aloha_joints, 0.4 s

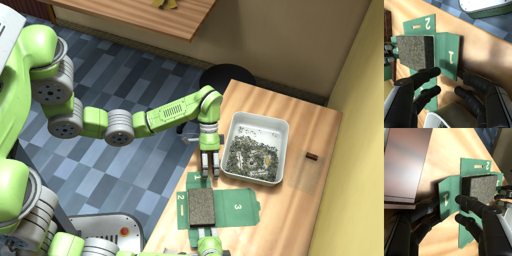R joints 14 -16 67 58 159 148 31, 481 -148 805, 1 60 -80, 2 80 60, 24, tips 18 -20 146, 18 20 147, -18 20 147, -18 -20 146. L joints 5 -3 50 65 162 145 41, 513 85 804, -1 -60 -80, 2 80 -60, 24, tips 18 19 146, 18 -20 147, -18 -20 147, -18 20 147. Torso joints 594. Base. Camera 410 -546 1907, 4 60 -80, 100 -8 0
[0.087, -0.044, 0.868, 1.134, 2.830, 2.527, 0.721, 0.19, 0.018, 0.019, 0.146, 0.018, -0.020, 0.147, -0.018, -0.020, 0.147, -0.018, 0.020, 0.147, 0.252, -0.271, 1.162, 1.013, 2.776, 2.591, 0.539, 0.19, 0.018, -0.020, 0.146, 0.018, 0.020, 0.147, -0.018, 0.020, 0.147, -0.018, -0.020, 0.146, 0.594, 0.000, 0.000, 0.000]

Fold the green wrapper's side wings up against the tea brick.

[0.048, -0.040, 0.881, 1.156, 2.830, 2.535, 0.771, 0.20, 0.018, 0.020, 0.147, 0.018, -0.020, 0.147, -0.018, -0.020, 0.147, -0.018, 0.020, 0.147, 0.213, -0.281, 1.180, 1.046, 2.775, 2.606, 0.586, 0.19, 0.018, -0.021, 0.147, 0.018, 0.020, 0.147, -0.018, 0.020, 0.147, -0.018, -0.019, 0.147, 0.594, 0.000, 0.000, 0.000]
